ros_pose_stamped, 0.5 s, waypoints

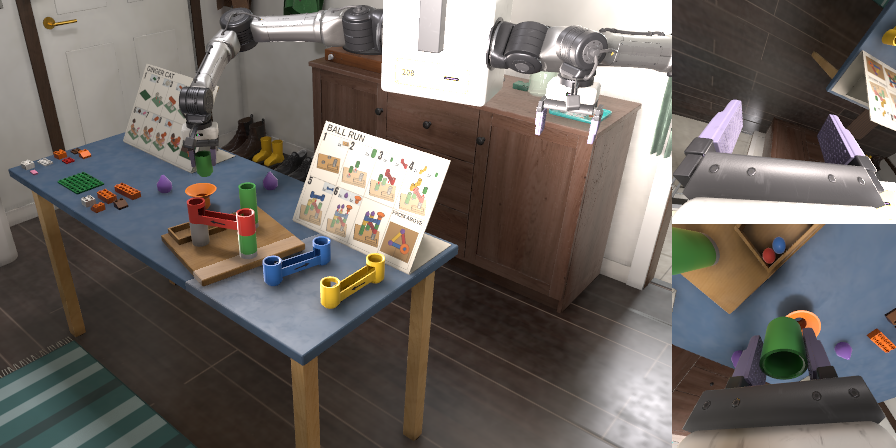R 418 -534 182, 0 0 -100, 59 -81 0, 45. L 354 405 419, 0 0 -100, 0 -100 0, 94. Base. Camera 1674 603 915, -76 -43 -50, -49 87 -1
right_pose: {position: {x: 0.4184, y: -0.5338, z: 0.1820}, orientation: {x: -0.950, y: -0.311, z: 0.001, w: 0.000}}
right_gripper: {position: 0.0450}
left_pose: {position: {x: 0.3543, y: 0.4047, z: 0.4192}, orientation: {x: -1.000, y: 0.000, z: 0.000, w: 0.000}}
left_gripper: {position: 0.0940}
base: {forward: 0.0000, left: 0.0000, turn_left: 0.000}

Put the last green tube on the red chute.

right_pose: {position: {x: 0.5401, y: -0.4597, z: 0.2112}, orientation: {x: -0.980, y: -0.200, z: 0.001, w: 0.001}}
right_gripper: {position: 0.0350}
left_pose: {position: {x: 0.3541, y: 0.4048, z: 0.4197}, orientation: {x: -1.000, y: 0.000, z: 0.000, w: 0.000}}
